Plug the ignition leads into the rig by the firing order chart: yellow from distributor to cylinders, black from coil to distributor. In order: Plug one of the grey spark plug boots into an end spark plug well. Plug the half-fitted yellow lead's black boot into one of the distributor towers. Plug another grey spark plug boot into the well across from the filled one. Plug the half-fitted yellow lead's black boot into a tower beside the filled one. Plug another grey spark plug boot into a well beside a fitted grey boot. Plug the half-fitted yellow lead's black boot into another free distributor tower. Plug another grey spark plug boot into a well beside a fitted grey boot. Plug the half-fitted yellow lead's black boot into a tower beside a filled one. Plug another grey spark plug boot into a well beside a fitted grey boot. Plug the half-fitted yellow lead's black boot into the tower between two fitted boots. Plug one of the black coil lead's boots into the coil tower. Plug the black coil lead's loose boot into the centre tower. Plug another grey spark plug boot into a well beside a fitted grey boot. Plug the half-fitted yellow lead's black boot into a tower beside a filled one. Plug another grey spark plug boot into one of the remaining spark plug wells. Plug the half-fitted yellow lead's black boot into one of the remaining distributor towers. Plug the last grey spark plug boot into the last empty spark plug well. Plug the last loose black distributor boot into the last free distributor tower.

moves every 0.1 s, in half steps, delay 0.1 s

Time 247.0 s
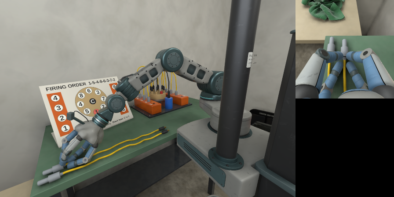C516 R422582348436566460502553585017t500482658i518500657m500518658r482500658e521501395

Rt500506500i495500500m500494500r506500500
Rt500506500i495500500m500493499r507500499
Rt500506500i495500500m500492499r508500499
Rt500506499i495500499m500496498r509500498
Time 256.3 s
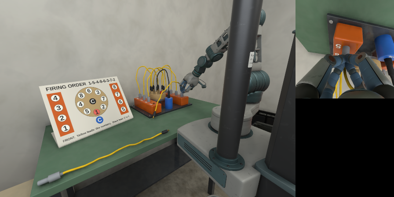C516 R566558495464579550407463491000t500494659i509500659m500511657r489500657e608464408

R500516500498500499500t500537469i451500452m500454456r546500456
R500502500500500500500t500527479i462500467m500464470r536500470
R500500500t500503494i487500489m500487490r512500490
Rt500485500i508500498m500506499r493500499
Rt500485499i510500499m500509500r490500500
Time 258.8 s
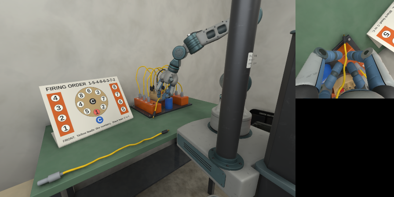C516 R518551443464591522446461575022t500479657i520500657m500521657r479500657e603464404

hold
hold
R500510500505492504500t500502500i496500499m500496499r503500499
R501520498510482507500t500507496i487500494m500487494r512500494
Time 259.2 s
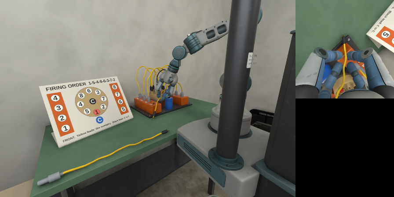C516 R518551443464591522446460574022t500479657i520500657m500521657r479500657e603464404

R501530498515476511500t500503499i494500498m500494498r506500498
R501536498517472512500t500508496i487500493m500487493r513500493
R502538496518470513500t500498501i502500501m500501501r498500501e497498488
R503538497517468515500t500496503i507500504m500507504r493500504e491500487
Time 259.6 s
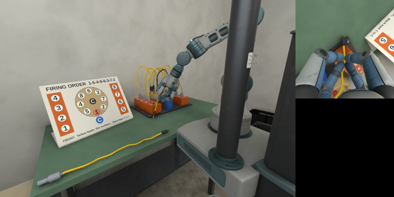C516 R517557443454586524438450561009t500484655i512500654m500512654r487500654e604464403

R503540497517468515500m500508504e485504495
R498540499516470514500i506500503e479508508
R489542504515476511500e467512520
R483542508511482509500e458518529
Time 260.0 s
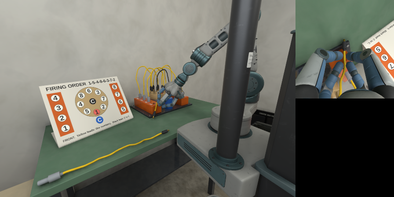C516 R517565442441577522433437539019t500480658i518500657m500518657r481500657e601464403

R475540511
R474534512502496501500
R475524511
R481518507t500506500i494500500m500495500r505500500
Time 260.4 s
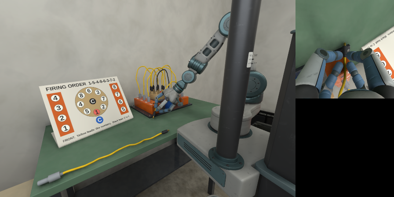C516 R512573444436574521432433530020t500480658i519500658m500519658r481500658e592468409

R489510504
Rt500506500m500495500r505500500
Rt500506499i494500499m500494499r506500499
Rt500506500i494500500m500493499r507500499
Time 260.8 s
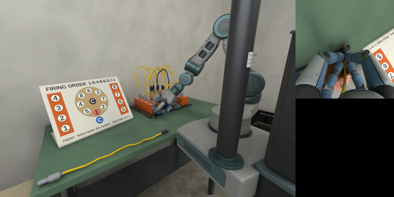C516 R510576445436574521432433530012t500486658i514500658m500517658r483500658e588469411

Rt500506500m500495499r508500499
Rt500506500i494500500m500498499r503500499
Rt500507499i493500499
Rt500509499i491500499m500497498
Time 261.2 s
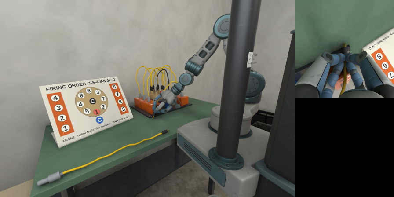C516 R510576446436574521432432530007t500490659i511500659m500516660r484500660e588469411

Rt500506497i493500497m500495497r506500497
Rt500514492i480500489m500481491r520500491
R500500500t500526482i463500473m500464477r537500476
Rt500537472i450500454m500451460r549500459
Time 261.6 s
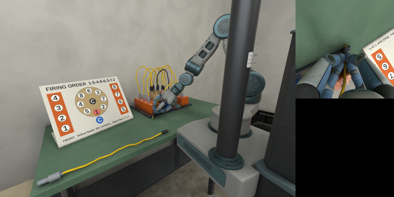C516 R510576445436574521432433530005t500491660i510500660m500516658r485500659e588469411

Rt500538470i449500450m500451456r549500455
Rt500533475i453500458m500456464r545500463
Rt500528480i458500466m500463472r538500471
R499500502t500525483i463500472m500467477r534500476
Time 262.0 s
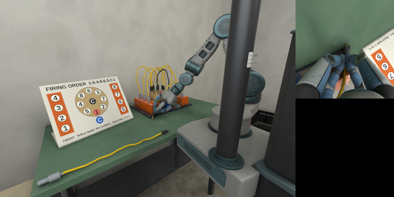C516 R510576445436574521432433530000t500493659i509500660m500512657r489500658e588469411

Rt500522487i468500478m500472482r529500481
R500496500t500518490i473500483m500478487r523500486
R508480497503502499500t500514493i479500488m500483491r518500491
R518458495504504495500t500510495i485500492m500489495r512500494
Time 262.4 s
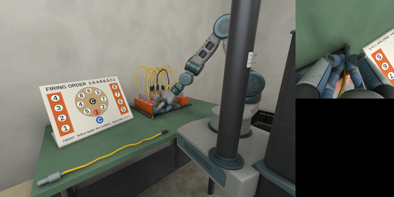C516 R510575445436574521432433530000t500493659i510500660m500512658r488500658e589469411

R528432497509506491500t500510495i486500493m500490495r511500495
R530412507516510485500i485500492m500489494r512500494
R529398529521514479500t500512494i484500491m500487494r514500493
R523392555523516473500t500512493i482500490m500486493r515500492
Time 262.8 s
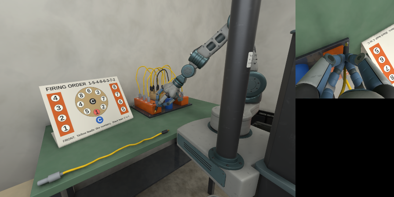C516 R515563446442576529429435528002t500492660i511500661m500513659r487500659e600464402

R513402583524518471500t500513493i481500489m500485492r516500491
R502420602524518471500t500514492i480500488m500484491r517500490
R490442618524518471500t500515492i479500488m500483491r519500490
R483462624524518471500t500515491i477500487m500481490r520500489
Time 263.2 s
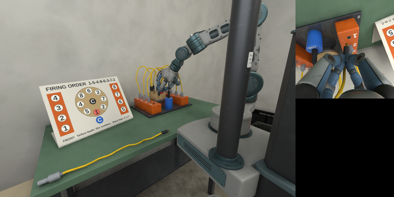C516 R519544459458579545422443527001t500492660i510500660m500513658r487500659e603463401

R480484616521516474500t500516491i476500486m500480489r521500488
R479498603518512480500t500517490i475500485m500479488r522500487
R483506580512508488500t500518490i474500484m500478487r523500486e434522534
R489508557507504494500t500518489i473500483m500477486r524500485
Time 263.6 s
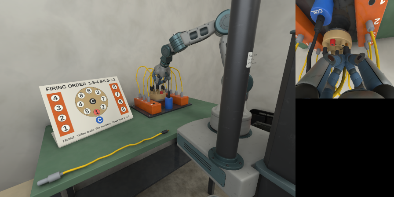C516 R516538486481577561415456529001t500493659i510500660m500512658r488500659e585466411

R497504531t500519489i472500482m500476485r525500485
R497502512503500499500t500520488i471500481m500475484r526500484
Ri470500480m500474484r527500483
Rt500521487i469500479m500473483r528500482
